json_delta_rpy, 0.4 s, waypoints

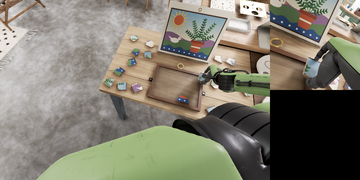R 358 -496 54, 16 4 -99, 72 -69 9, 33, tips 15 15 124, 15 81 126, 7 45 63, -10 42 56. Base. Head -17 64. Camera 110 -19 683, 41 -13 -90, -30 -95 0

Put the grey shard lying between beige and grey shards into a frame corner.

{"arm": {"position": {"x": -1.0, "y": 3.0, "z": 0.6}, "rotation": {"roll": 0.2, "pitch": 1.1, "yaw": 1.8}, "grip": 0.19, "thumb": {"thumb_x": 0.2, "thumb_y": 11.7, "thumb_z": -0.7}, "index": {"index_x": 0.5, "index_y": -12.4, "index_z": -1.2}, "middle": {"middle_x": 0.0, "middle_y": 0.1, "middle_z": 0.0}, "ring": {"ring_x": 0.0, "ring_y": -0.8, "ring_z": 0.5}}, "head": {"pan": -0.1, "tilt": 0.0}}
